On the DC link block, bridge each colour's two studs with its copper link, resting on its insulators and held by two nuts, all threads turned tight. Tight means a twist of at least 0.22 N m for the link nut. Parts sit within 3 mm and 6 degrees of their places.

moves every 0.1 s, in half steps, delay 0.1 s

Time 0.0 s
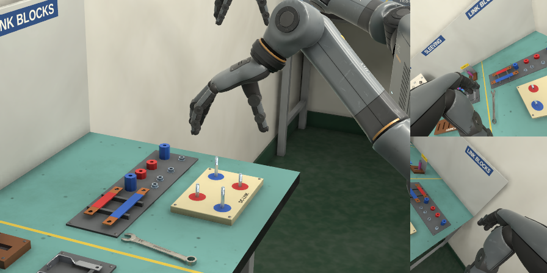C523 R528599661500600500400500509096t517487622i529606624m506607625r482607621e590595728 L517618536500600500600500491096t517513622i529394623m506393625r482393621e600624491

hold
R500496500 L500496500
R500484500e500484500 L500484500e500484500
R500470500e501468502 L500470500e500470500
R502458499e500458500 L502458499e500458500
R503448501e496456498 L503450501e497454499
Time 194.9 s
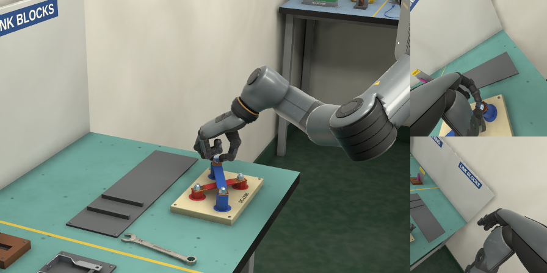C523 R528569661500600500400500509096t517487622i529606624m506607625r482607621e591565728 L512667604499600501600500507004t517468607i525440609m506455563r486457557e572616522

L516502485498440501500
L524506478498478501500i500499500m500500501r500500501
L517506501m500501502r500501502
L503504534
L486504549
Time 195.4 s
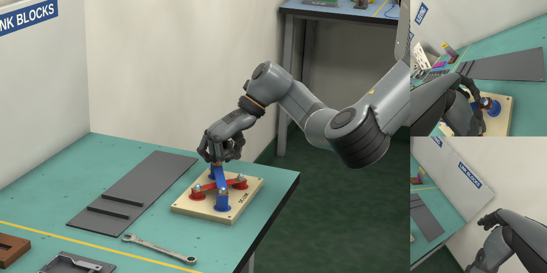C523 R529569660500600500400500509096t517487622i529606624m506607625r482607621e591565728 L516667602498600500591501542006t517469607i525437609m506455564r487458558e572620528

L475504547i500503500
R499502513 L475504516
L482498479i500501500m500500504r500501503
R503498493 L501498450t501500500m500500506r500501505e511488458
R502498489 L520500442i500499500m500500506r500501506e520488449
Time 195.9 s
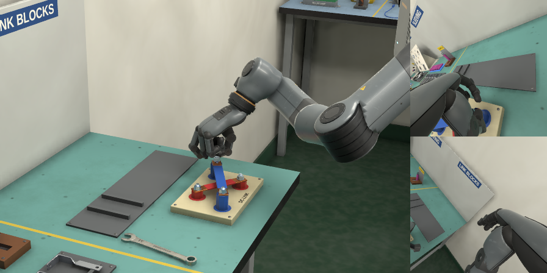C523 R528570663500600499400500509096t517487622i529606624m506607625r482607621e591565728 L510668607499600500591501541005t517469607i525439609m506456566r487459559e569620531

R501498490 L529502453m500500505
L526502486t496496499
L516502525t499499500m500500502r500500501
L500500552m500500502r500500501
R501502509 L482500554r500500502
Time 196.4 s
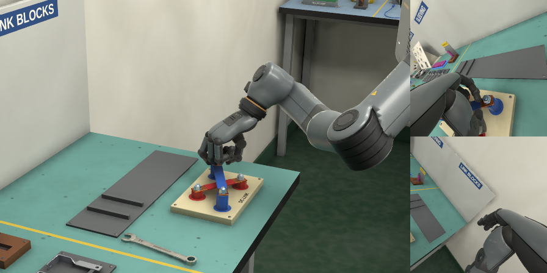C523 R528569660500600500400500509096t517487622i529606624m506607625r482607621e591564728 L516668601499600501591501541005t517469607i525439609m506456573r487460565e573620526

L476502544r500500501
R502500506 L475500506i500503499
L483498473i500501500e499488479
R501498494 L501500450
R500498493 L517500444
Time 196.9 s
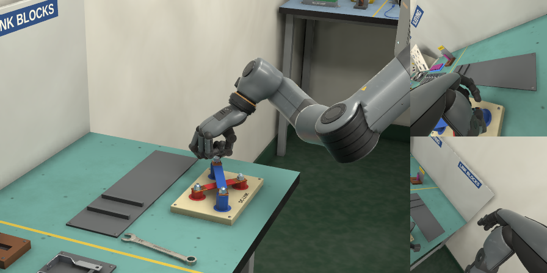C523 R529570662500600499400500509096t517487622i529606624m506607625r482607621e592565728 L511668607499600501591501540006t518470608i525439609m506456574r487460566e569620531

L524502456
R497498492 L526502488t498496499
R498500497 L516502525t500499500
L502500551
R501502509 L484498553
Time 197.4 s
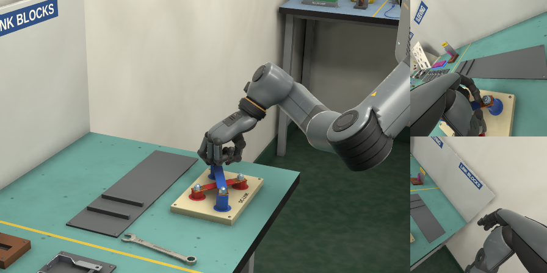C523 R528569660500600500400500509096t517487622i529606623m506607625r482607621e591565728 L516668601499600501591501541004t517468608i525439609m506456574r487460566e573620526

L477502543e477496538
L475500506
L483498473
L500500448
R501498494 L517500444
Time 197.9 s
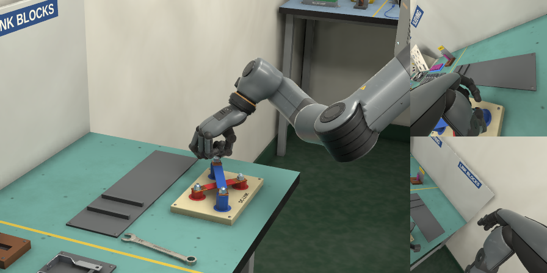C523 R528569662500600499400500509096t517487622i529606624m506607625r482607621e591565728 L511668606499600501592500540006t520470608i525439609m506456574r487460566e570620529

L527504457
R499498491 L527502487t497496498
R498500497 L516502525t499499499
L499500550e479506542
R500502507 L482498554e474500545
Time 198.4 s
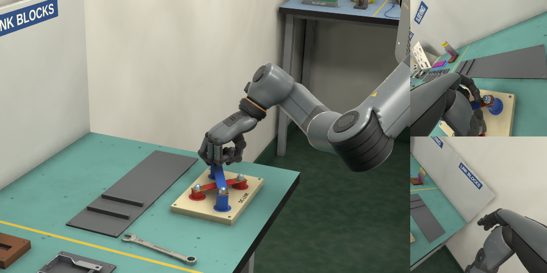C523 R528569660500600500400500509096t517487622i529606624m506607625r482607621e591565728 L516668602499600500591501541005t517469607i525438609m506456574r487460566e572621528

L476500544e480498539
R502500506 L475500506e492494510
L485500472e503492479
R503498493 L501500450
R500498493 L517500444
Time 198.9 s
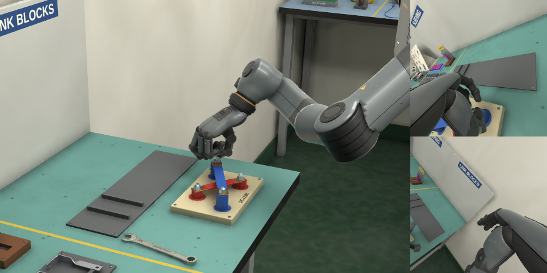C523 R528570662500600499400500509096t517487622i529606624m506607625r482607621e591565728 L511668607499600501592501540005t518469607i525439609m506456574r487460566e569620531

L524502456
R498500494 L526502488t498496499
L516502525t500499500
L502500551
R500500507 L484498553
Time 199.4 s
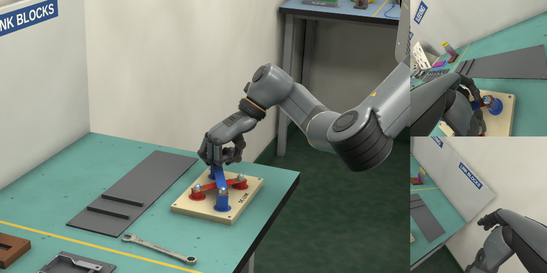C523 R528569660500600500400500509096t517487622i529606624m506607625r482607621e591565728 L516668601499600501591501541004t517468607i525439609m506456574r487460566e573620526

L476502544e477496538
R503500505 L475500506
R503500501 L483498473
R501498494 L503500448
L518500443
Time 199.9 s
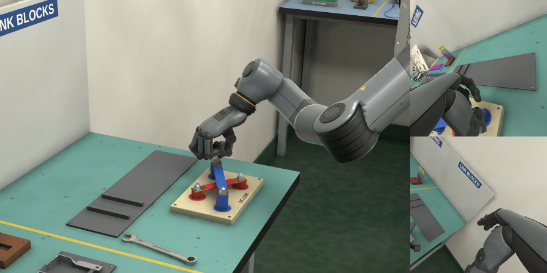C523 R529570662500600499400500509096t517487622i529606624m506607625r482607621e591565728 L511668607499600501591501540005t518469608i525439609m506456574r487460566e569620531

L524502456
R499500491 L526500488t498497499
L516502525
R499502506 L500500552e479506542
L484498553e475500547
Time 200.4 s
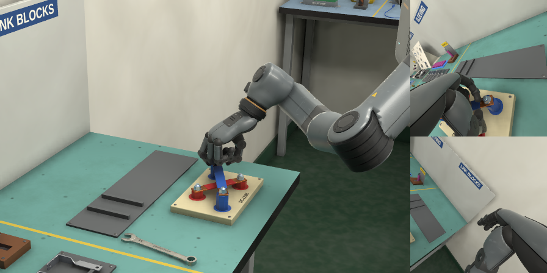C523 R528569660500600500400500509096t517487622i529606624m506607625r482607621e591565728 L516668602499600500591501541005t517469607i525438609m506456574r487460566e572621528

L476500544t501500500e480498539
R503500505 L475500506e490494511
L483498473
R501498494 L501500450
L516500447
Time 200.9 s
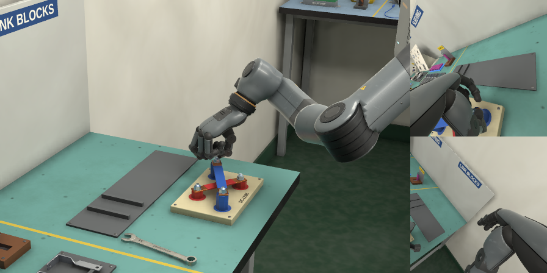C523 R529570662500600499400500509096t517487622i529606624m506607625r482607621e591565728 L511668607499600500591501540005t518469608i525439609m506456574r487460566e569620531

L513498475t497496499
R497500495 L505496516t498497499
L501496523t499499500
R500500507 L500498514
hold
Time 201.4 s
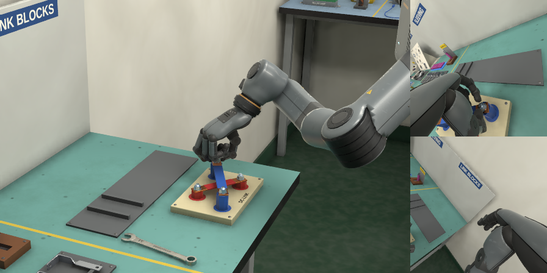C523 R528569660500600500400500509096t517487622i529606624m506607625r482607621e591564728 L513667604499600501591501541004t517468607i525439609m506456574r487460566e571620528

R503498498
hold
hold
L511504484
L522508474
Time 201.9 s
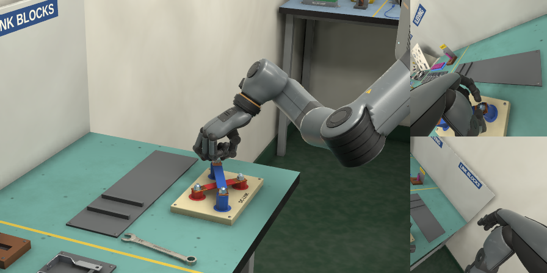C523 R528569661500600500400500509096t517487622i529606624m506607625r482607621e591564728 L513667604499600501591501541004t517468608i525439609m506456574r487460566e571620529

L515506502e501500497
L502502537
L484498550
L474500545
L474500512i500504498
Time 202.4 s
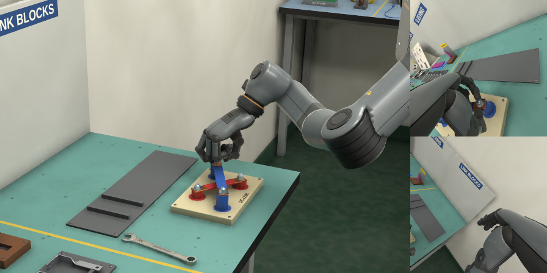C523 R528569660500600500400500509096t517487622i529606624m506607625r482607621e591564728 L514668607499600501591501541005t517468608i525437610m506456574r487460566e569621532

L484498475i500501500
L502498447
L517500444
R500500493 L515500471t496498499e508494479
R498500494 L505498511500498500500t497497499
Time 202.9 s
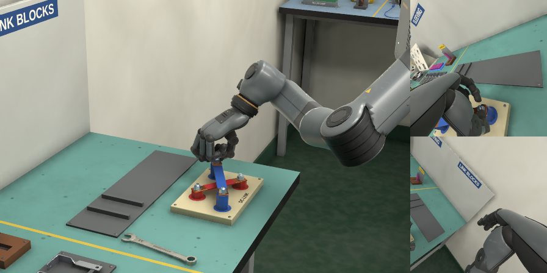C523 R529569662500600499400500509096t517487622i529606623m506607625r482607621e591564728 L512668602499600501592501540008t519472609i525439609m506456574r487460566e572620527

L499496524t500499500
L500498514
R502500506 L502500506
hold
L502500499500506500500
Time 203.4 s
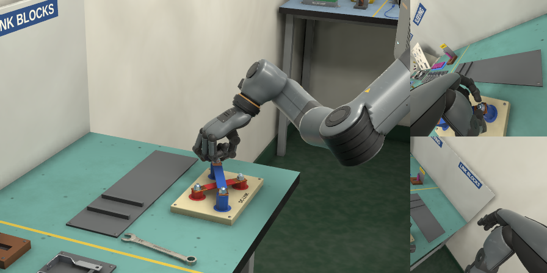C523 R528569661500600499400500509096t517487622i529606624m506607625r482607621e591565728 L513668604499600500591501541005t517469608i525439609m506456574r487460566e571620529

L500500500500526500500
L498500501500548500500
L497500499500558500500
L499498498500556500500e505464456
L500498500500536500500
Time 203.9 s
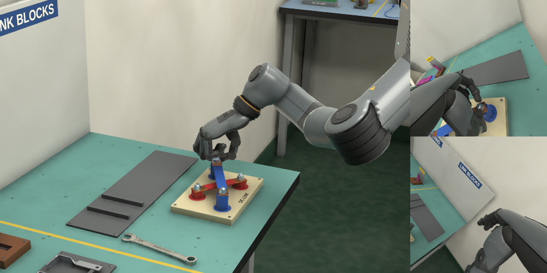C523 R528569661500600499400500509096t517487622i529606624m506607625r482607621e591565728 L513668604499600500599501513005t517469608i525439609m506456574r487460566e572616522

hold
hold
hold
hold
Lt500495500i500505500
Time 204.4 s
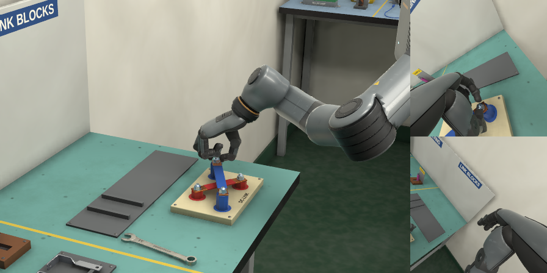C523 R528569661500600499400500509096t517487622i529606624m506607625r482607621e591564728 L513667605499600500600501497005t517469608i525439609m506456574r487460566e572613518

hold
Li500505500
Lt500500499i500501499
Lt501497497i500504497m500500499r500500499
Lm500500497r500500497
L502502499500512500500t501496498i500504498
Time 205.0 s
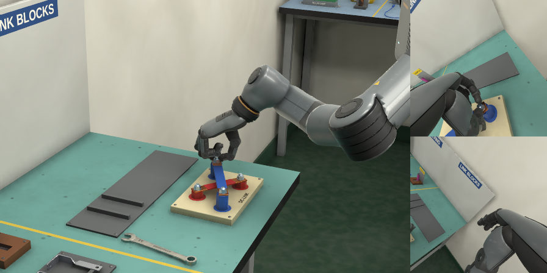C523 R528569661500600500400500509096t517487622i529606624m506607625r482607621e591564728 L513667605499600500600501497001t517466608i525442609m506456574r487460566e572613518

L500500500500530500500m500500497r500500497
L499500498500532500500t501495498i500505498m500500497r500500497
Lm500500497
L501500497500504500500t501494498i500506497m500500497r500500497
hold
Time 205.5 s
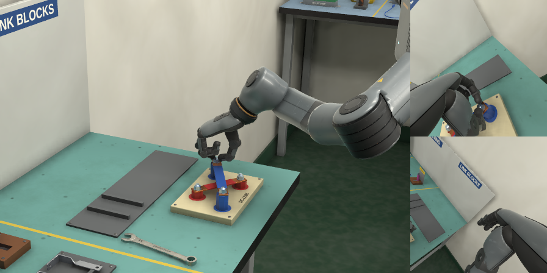C523 R528569661500600500400500509096t517487622i529606624m506607625r482607621e591564728 L512667605499600500598501479000t517466607i525443609m506456569r487460561e573610515

Lt501493497i500507496m500500497r500499497
L500502500500496500500t501497499i500504499m500500499r500500499
L502502499500490500500t500501500i500501500m500500501r500500501
L502502499500480500500i500499500
L502502499500470500500t500502500i500498500r500500502
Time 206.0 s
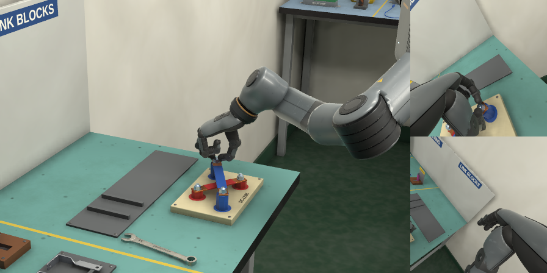C523 R528569661500600500400500509096t517487622i529606624m506607625r482607621e591564728 L513667605499600500598501482000t517466607i525442609m506456567r487459559e573611516

L502502499500454500500t500503500i500497500e492522529
L502500499500438500500
L503498501500430500500t500501500
L503500501500426500500i500499500m500500503r500500502
L503500501500424500500m500500505r500501504e492536569
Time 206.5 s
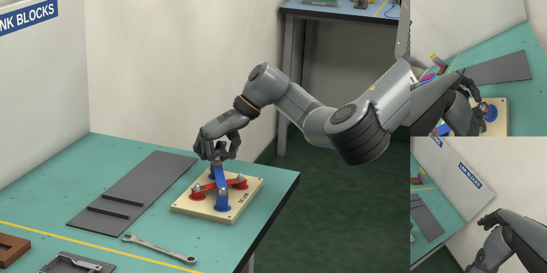C523 R528569661500600500400500509096t517487622i529606623m506607625r482607621e591564728 L513667604499600501596500529004t517469607i525439609m506456568r487459561e571618525

L504500502498426501500m500500505r500500504
L504498502498444501500r500500504
L503500501500472500500m500500502
hold
hold
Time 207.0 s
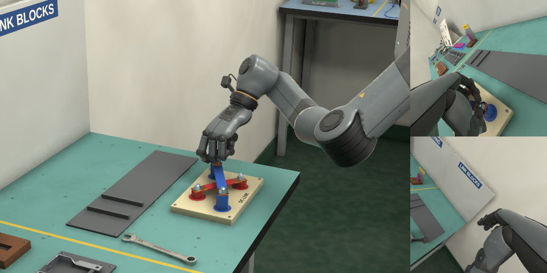C523 R528569661500600500400500509096t517487622i529606623m506607625r482607621e591564728 L514667604498600501567500574005t517469607i525439609m506456574r487460566e570626540

Lt500497500i500503500
Lt500495500i499505500
Li499505500
Lt500501500
L500500500500504500500t501498498i500504497m500500499r500500499
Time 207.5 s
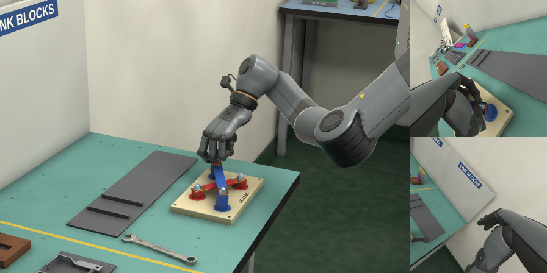C523 R528569661500600500400500509096t517487622i529606624m506607625r482607621e591564728 L514667604498600501567500574000t517466608i525442610m506456574r487460567e570626540

L498502501500524500500r500500498
L498502501497546499500t501496498i500504497m500500498e498478459
L498502501497556499500t501496499m500500498
L498504501500558500500r500500499
L498504501502558499500e505470445
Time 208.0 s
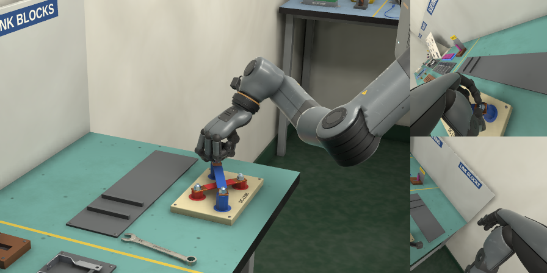C523 R528569661500600500400500509096t517487622i529606623m506607625r482607621e591564728 L513667604499600500588501548000t517466607i525443609m506456572r487460565e571620530

L497504499501558497500t501495499i499505498m500500499r500500499
L498504501499558498500
L498504501500558500500
L498504501500558500500e506464458
L498504501500558500500
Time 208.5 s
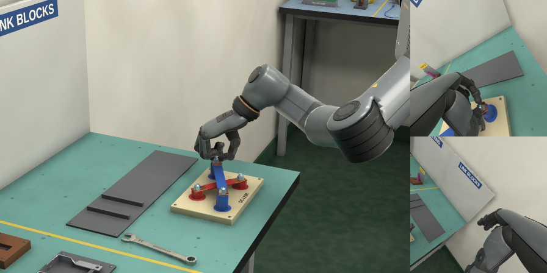C523 R528569661500600500400500509096t517487622i529606624m506607625r482607621e591564728 L513667604499600500600501501000t516466607i525443609m506456571r487460564e572614519

L498504501501558497500
L498504501501558497500t502494498i499506497m500500499r500499499
L498504501500558500500
L500504500500558500500
L500504500499558498500
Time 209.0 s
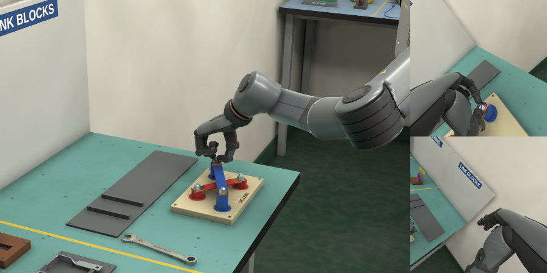C523 R528569661500600500400500509096t517487622i529606623m506607625r482607621e591564728 L512668605500600499586500448000t516466607i525443609m506456571r487459563e573604511

R500500500 L499504503499558498500
L501504502500558500500
L501504502500558500500
L500506500499558498500
L500506500499558498500
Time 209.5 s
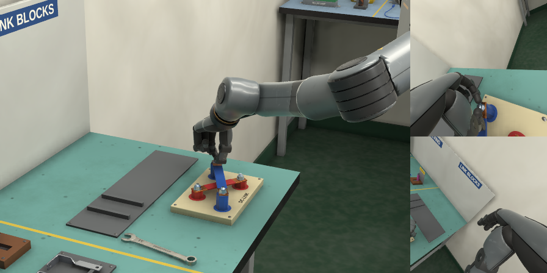C523 R528569661500600500400500509096t517487622i529606624m506607625r482607621e591564728 L512668605500600498545499411000t516466607i525443609m506456570r487459563e568591512

L500506500499564498500
L501506502498570497500
L501506502499574498500
L503506501499572498500
L503506501499558498500t502495498i500505498
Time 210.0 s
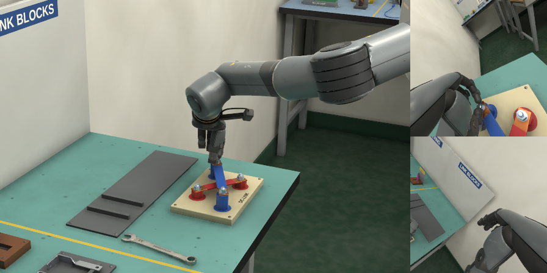C523 R529569661500600500400500509096t517487622i529606624m506607625r482607621e591564728 L513668606500600498484498401000t517466607i525443609m506456570r487459563e561589520

L503508501499546498500t501496498e481512541
L503508501499540498500e485508536
L503510498499538498500e486510535
L502510499499538498500e488510536
L502510499499538498500
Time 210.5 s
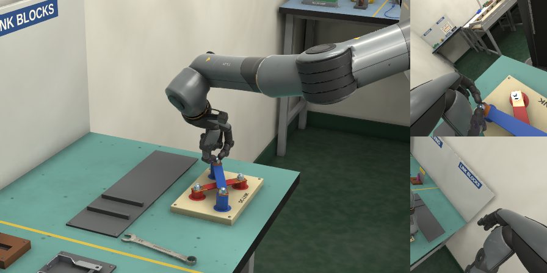C523 R529569661500600500400500509096t517487622i529606624m506607625r482607621e591565728 L513668606499600499443498418002t518467607i525442609m506456570r487459563e556592530

L502510499497538499500t500493498r500501500
L502508499497538499500
L502508499497538499500t500492498i499507496
L502508499497536499500
L502506499497536499500t501491498i499508496m500500499r500500499
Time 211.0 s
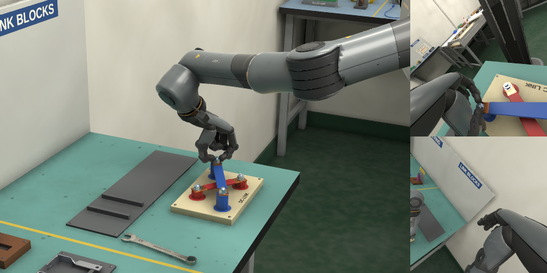C523 R529569661500600500400500509096t517487622i529606623m506607625r482607621e591564728 L513669606499600498417498445001t517467607i525442609m506456570r487460563e553594541

L502506499499536498500
L502504499499522498500t502491496i499509495r500499499
hold
L501504497497502499500t501490495i499510494m500500499
hold
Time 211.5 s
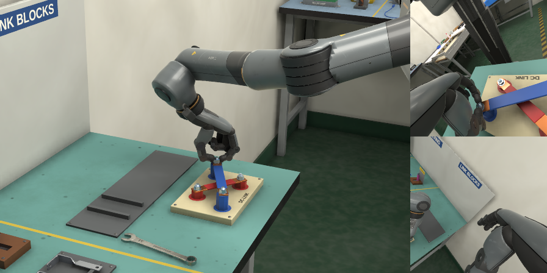C523 R528569661500600500400500509096t517487622i529606624m506607625r482607621e591564728 L513669607499600499407499463000t517466607i525442609m506456569r487459562e552594546

Lt502489495i499511494r500500499
L500500500500500500500
Lt502487494i499512493m500500499
hold
Lt502486494i499514492m500500499r500500499
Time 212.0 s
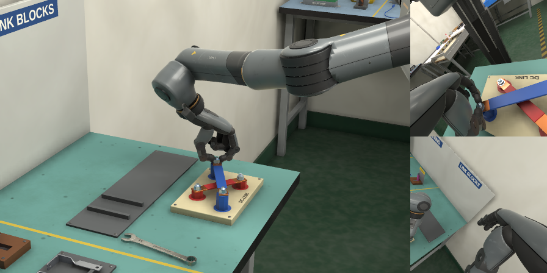C523 R528569661500600500400500509096t517487622i529606623m506607625r482607621e591564728 L513669607499600499407499463000t517466607i525442609m506456568r487459561e552594546

Lt502488494i499512493
Lt501495498i500505497
Lt500501500i500499500r500500501
Lr500500501
Lt500502500i500498500
Lt500502500i500498500
Lt500502500i500498500
hold
Li500499500m500500501
L500500500500492500500m500500504r500501503
L501498497500480500500m500500505r500501504
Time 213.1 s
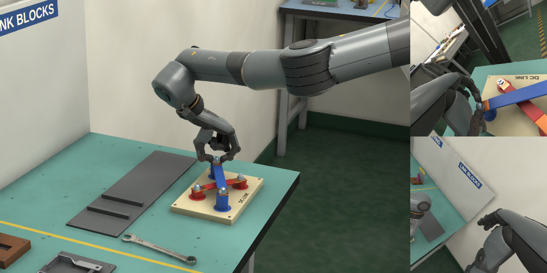C523 R528569661500600500400500509096t517487622i529606624m506607625r482607621e591564728 L513669607499600498407499463005t517469607i525439609m506456568r487459561e552595546

L501496497500476500500m500500505r500501504
L499494498500474500500r500500503
L497494499500452500500m500500502r500500502
L497498499500424500500e520490431
L498500497501408502500m500500501
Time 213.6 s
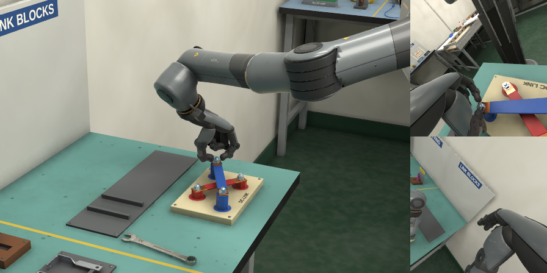C523 R528569661500600499400500509096t517487622i529606624m506607625r482607621e591564728 L513668607500600498421498439005t517469607i525439609m506456574r487460566e554595538

L497500495501406502500
L500500496501406502500
L500500496501408502500e530466436
L501500497503414501500
L502500499503422501500e526494462
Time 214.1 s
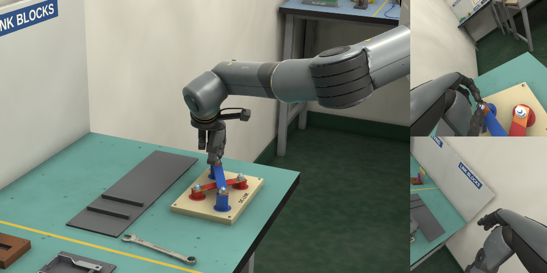C523 R528569661500600500400500509096t517487622i529606623m506607625r482607621e591564728 L513668605500600496495496400005t517469607i525439609m506456575r487460566e562589519

L503500501501428502500e540544463
L504502500501424502500e553588468
L501502497501418502500e553598483
L500500496499412503500
L501500497499408503500
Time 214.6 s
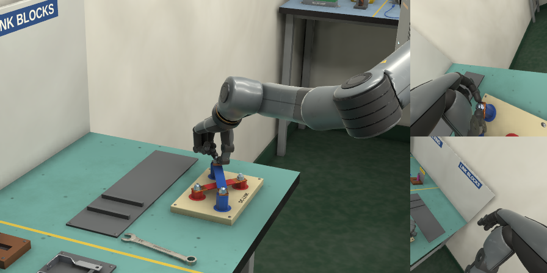C523 R528569661500600500400500509096t517487622i529606624m506607625r482607621e591564728 L513668605501600499570498428005t517469607i525439609m506456575r487460566e574605511

L500500500500406504500
L502500499499404503500e505564549
L503500498498404501500
L503500498498406501500
L502502499498436501500
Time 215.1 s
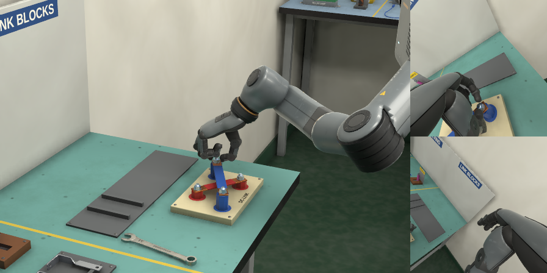C523 R528569661500600500400500509096t517487622i529606623m506607625r482607621e591564728 L513667604500600501600500509005t517469607i525439609m506456575r487460566e576622524

L502500499497474502500
L502500499
hold
Lt500498500i500502500
Lt500495500i499506499
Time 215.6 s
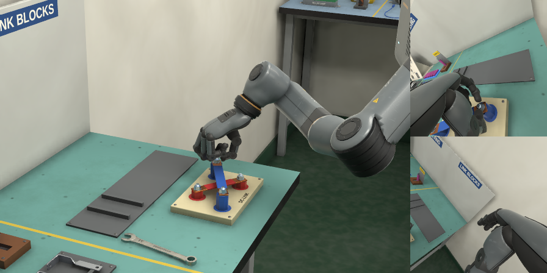C523 R528569661500600500400500509096t517487622i529606624m506607625r482607621e591564728 L513667604498600500596501528005t517469607i525439609m506456575r487460566e576624528

hold
Lt500496500i499505500
L500500500t501500499i500502499
Lt501498498i500504497m500500499r500500499
Lt501496498i500505497m500500498r500500498
